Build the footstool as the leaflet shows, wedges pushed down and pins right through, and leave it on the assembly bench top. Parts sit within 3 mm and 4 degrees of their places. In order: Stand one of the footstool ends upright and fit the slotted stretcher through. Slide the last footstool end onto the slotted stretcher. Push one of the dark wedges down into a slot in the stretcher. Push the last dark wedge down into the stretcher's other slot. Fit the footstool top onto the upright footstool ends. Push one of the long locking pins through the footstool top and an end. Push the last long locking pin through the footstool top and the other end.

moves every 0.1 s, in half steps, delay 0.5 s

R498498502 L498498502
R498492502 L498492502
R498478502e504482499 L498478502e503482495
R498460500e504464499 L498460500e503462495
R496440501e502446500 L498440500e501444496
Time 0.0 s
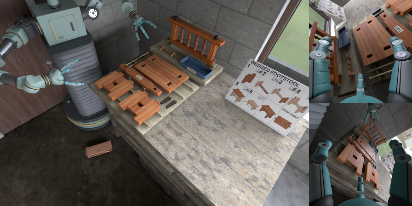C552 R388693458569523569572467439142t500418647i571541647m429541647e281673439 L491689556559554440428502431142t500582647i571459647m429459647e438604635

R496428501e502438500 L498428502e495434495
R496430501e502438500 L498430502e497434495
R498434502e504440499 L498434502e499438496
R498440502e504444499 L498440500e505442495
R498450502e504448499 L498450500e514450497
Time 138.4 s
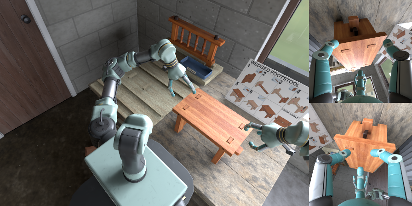C552 R612682347481586548405497468056t500464647i531518647m468518646e620654252 L544682417548586482533502595137t500576649i566462648m434462649e452661428

Rt500487503i511506503m489506503
Rt500472503i526515503m475515503
Rt500464500i533519500m467519500
Rt500470497i529517497m471517497
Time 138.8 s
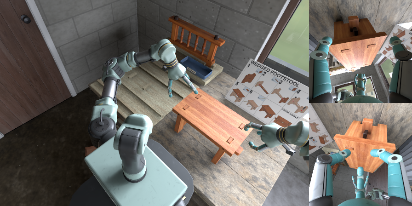C552 R612682347481586548405497468056t500464647i531518647m468518646e620654252 L544682417548586482533502595142t500582646i571459647m429459647e452661428

hold
Rt500489497
hold
Rt500497499
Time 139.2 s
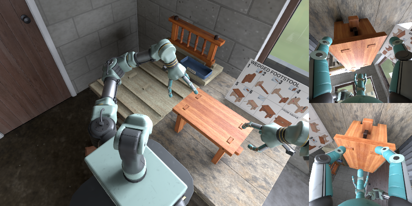C552 R612682347481586548405497468108t500437650i554531650m446531650e620654252 L544682417548586482533502595142t500582646i571459647m429459647e452661428

Rt500501500
R498496500498508502500t500513501i493496500m507496500 L510496500497494505500t500490501i493504500m507504500
R497494505495522507500t500514501i490494500m510494500 L535492500494482511500t500487501i490506500m511506500
R494494510491536514500t500511500i491495500m509494500 L558492504492472518500t500488500i491505499m509505499
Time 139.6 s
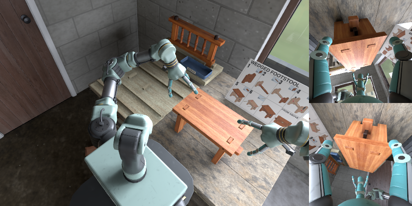C552 R612682347481586548405497468142t500417646i571541647m429541647e620654252 L544682417548586482533502595142t500582646i571459647m429459647e452661428

R495494513489546517500t500506499i492495499m509495499 L575492504491466523500t500492499i492505499m508504499
R493494516488552519500t500505499i491495499m509495499 L581494505491462523500t500495499i491505499m508505499
R494494518488554519500t500505500i491495500m509495500 L583498504491460524500t500496500i490506500m509506500
R491494516488556521500t500506500i490494500m510494500 L583500504491458524500t500495500i489506500m510506500
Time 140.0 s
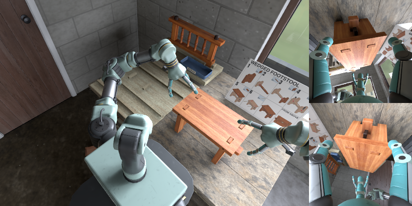C552 R612682348482586548404496471131t500428647i564537647m436537647e620653253 L545681417546587482530504595132t500574647i564463647m436463648e454661428

R491496516490556519500t500507500i490494500m511494500 L583504504493456524500t500493500i489506500m510506500
R489498517490554519500t500508500i490494500m510494500 L583508504495456522500t500492500i489506500m510506500
R491500516492552518500t500508500i490494499m510494498 L581512505495458522500t500492500i489506497m510506499
R491500516492552518500t500508500i490494495m510494494 L579516503496458521500t500492500i489506493m510506495
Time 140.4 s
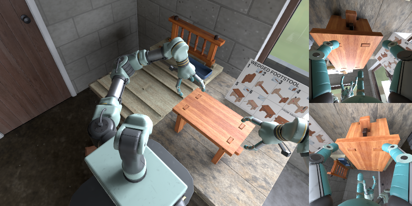C552 R611681350486587547401486497109t500435647i554531647m447531646e620652256 L557681418539591485511511599110t500565646i553469646m446469647e469656426

R491502516494550518500t500508500i490494491m510494491 L579518505496458521500t500492500i489506489m511506491
R491502516493552516500t500508500i488493487m512493488 L566516502498464517500t500492500i489506489m512507487
R493504516493552516500t500512494i490494490m510494491 L543510501t500488495i490506493m510506491
R491506516494554518500t500512491i490494495m510495495 L518504500501488504500t500488492i491506497m510505495
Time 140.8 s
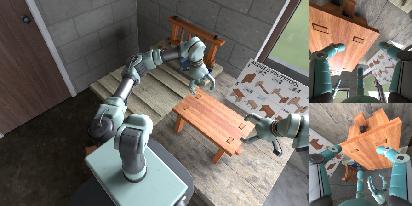C552 R610681353490589545406476526085t500444647i542524647m459524646e620652260 L570682419530595489487515598085t500556647i540477646m458476647e486651422

R490506519494556518500t500512488i491495498m508495498 Lt500489489i494503499m509505498
R490508519496558517500t500512491i495497500m505497500 Lt500488490i495503499m505503499
R490510519496558517500t500509495i495497500m504497500 Lt500490494i495503500m505503500
R492512518496556517500t500507498i496498500m504498500 L498498498t500492497m504502500
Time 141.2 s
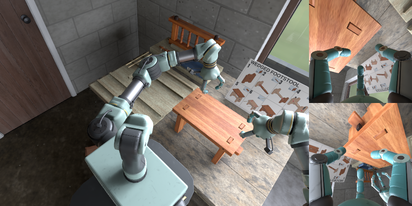C552 R610682355495590544420470551055t500456646i527516634m473515634e620652263 L581685420522597492466515593055t500545646i526485634m472484634e500648414

R491514516498554517500t500506499 Lt500495499
R493510514497544513500t500507500 Lt500496500
R494506510500530508500t500505500 Lt500494500
Rt500501500 Lt500496499i496502498m503502498
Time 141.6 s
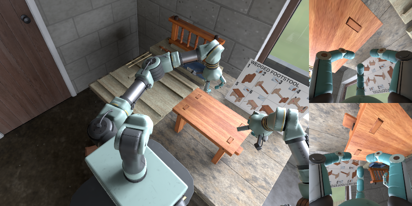C552 R609683358499591542441465573033t500471633i520511633m480511633e620653267 L581686420521597493464514592033t500529633i519489633m480489633e501648414

Rt500501498i497498498m504498498 Lt500497500i500500499m500501500
R498498498500502500500t500502500i500499500m500500501 Lt500498499i497502498m503502498
Rt500502499i498499499m502499499 Lt500499501i502499501m499499501
Rt500501501i501501501m498501501
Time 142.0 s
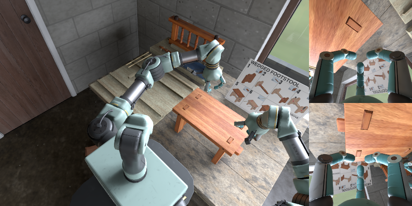C552 R608686361502591541464463586023t500479633i516510632m483510632e619654271 L581686420521597493465514592025t500523633i517490633m483490633e501648414

Ri501501501 Li502499501 B501503502
B502513507
B503526515
B505540523
B507551529
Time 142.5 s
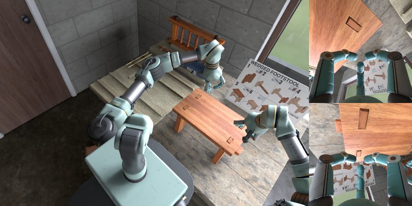C552 R608686361503591541467462587020t500481632i515509632m485509632e619654271 L581686420521597493465514592020t500519632i515491632m485491632e501648414

B508559534
B507564537
B507565537
B507563536
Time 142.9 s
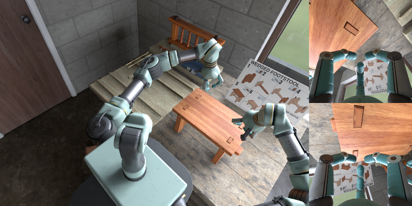C552 R603686369501591541465462585022t500481633i516509633m483510633e614654285 L575685427521598495462513592022t500519633i516491633m484490633e491648422

B507557533
B506548529
B505537522
B503524514
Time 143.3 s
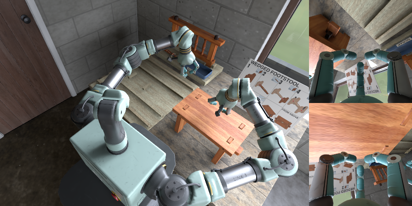C552 R578686402498591541456463582022t500481633i516509633m483510633e598654318 L544686457522597496453514587022t500519633i516491633m484490633e461648442

B502512506
B503509505
B506519511
B510534520
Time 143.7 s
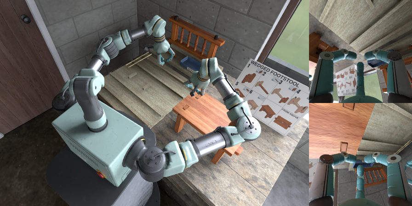C552 R553686428494591540449463578022t500481633i516509633m483510633e583654344 L514686480523597498446515583022t500519633i516491633m484490633e436648456

B514548527
B516556532
B517560534
B517557533
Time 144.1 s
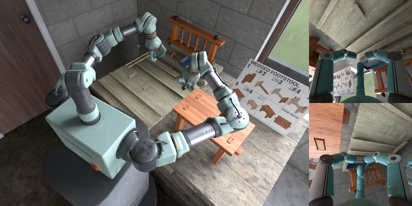C552 R548686433493591541447462576022t500481633i516509633m483510633e579654351 L508685483522598499444514581022t500519633i516491633m484490633e430648460

B515551529
B511540524
B507527516
B504512508
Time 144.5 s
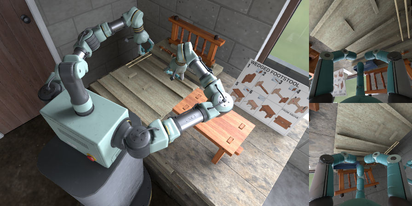C552 R524686458490591539441463572022t500481633i516509633m483510633e561654381 L480686506523597500437515576022t500519633i517491633m484490633e402648476

hold
hold
hold
hold
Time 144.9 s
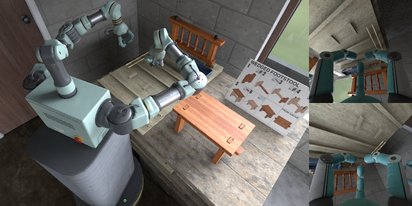C552 R501686479487591538436463567022t500481633i516509633m483510633e546654401 L453686523523597502431515571022t500519633i517491633m484490633e381648486

hold
hold
hold
hold
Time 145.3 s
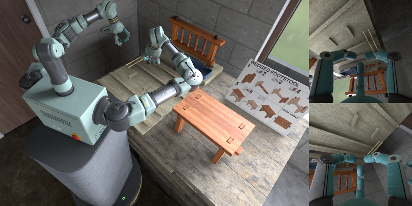C552 R501686480486591539435462566022t500481633i516509633m483510633e546654402 L452685523522597503431514571022t500519633i517491633m484490633e381648486

hold
hold
hold
hold
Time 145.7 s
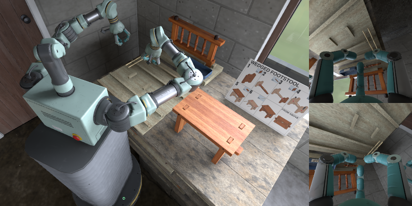C552 R499686481487591539435462566022t500481633i516509633m483510633e545654403 L451686524522597502431514571022t500519633i517491633m484490633e380648486

L499526504
L503558512
L504590520
L505606523
